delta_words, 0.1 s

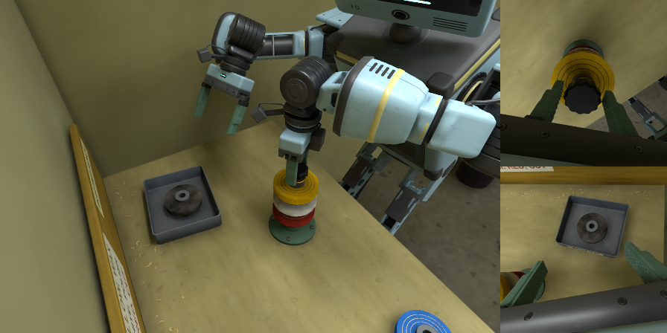R -99 446 646, -39 82 -42, -72 1 69, 110. L 86 480 503, -1 100 0, 45 0 89, 56. Camera 675, -2 68 73, 100 3 0

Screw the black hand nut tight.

R right 0 L right 0 ccw 28
